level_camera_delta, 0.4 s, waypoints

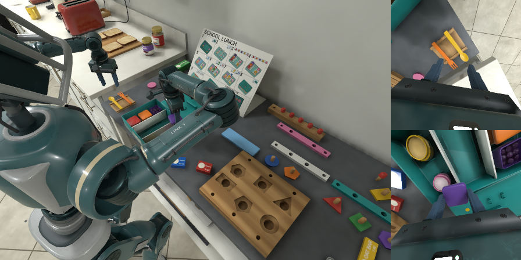R -109 642 660, 0 100 0, -42 0 91, 52. L -435 603 865, 0 100 0, -99 -1 14, 58. Base. Camera 730, -3 74 67, 100 3 0

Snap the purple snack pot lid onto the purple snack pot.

R417503578500479501491 L500500500500500500500 B500500500
